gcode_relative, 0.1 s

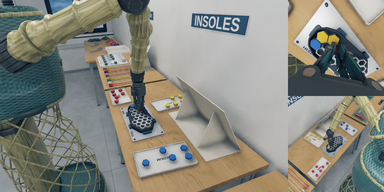R 594 -143 70, -1 0 -100, 48 -88 -1, 13. Base. Camera 329 -1034 641, 28 84 -47, 94 -34 -4

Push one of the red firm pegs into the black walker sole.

G91 G1 X0.2 Y-9.1 Z6.2
